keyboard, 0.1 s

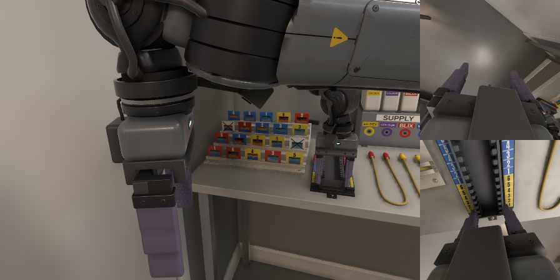R 301 365 652, -2 100 -5, 93 0 -37, 57. L -48 176 240, 0 100 0, 2 0 100, 94. Base. Camera 397, -2 34 94, 100 6 0

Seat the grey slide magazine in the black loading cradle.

R> z17
